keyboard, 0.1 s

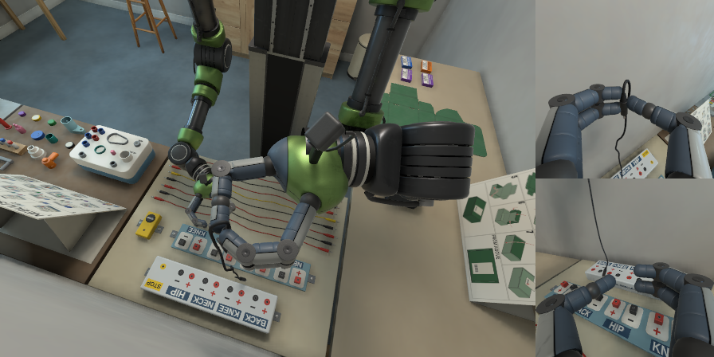R -116 651 240, 14 14 -98, -99 0 -15, 22, tips 0 -20 129, 12 19 131, -12 19 131. L -34 224 70, -78 9 -62, -62 0 78, 3, tips 0 10 129, 12 -10 130, -12 -11 131. Base. Camera 810, 5 85 52, 100 -6 0

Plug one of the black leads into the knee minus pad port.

L> x3
